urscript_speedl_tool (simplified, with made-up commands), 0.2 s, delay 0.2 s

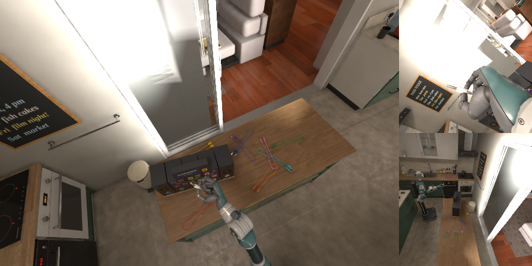R -122 752 207, -97 -5 22, 22 0 98, 3, tips 18 33 107, 18 57 108, 6 46 62, -10 43 56, -22 42 51. Base. Camera 2213, -12 84 53, 99 14 0

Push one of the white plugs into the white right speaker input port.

speedl(in_tool([0.000, 0.000, 0.000, 0.00, 0.00, 0.00]), a=5)
rq_move(255)
set_thumb([0.000, 0.000, 0.000])
set_index([0.000, 0.000, 0.000])
set_middle([0.000, 0.000, 0.000])
set_ring([0.000, 0.000, 0.000])
set_little([0.000, 0.000, 0.000])
set_base([0.000, 0.000, 0.00])
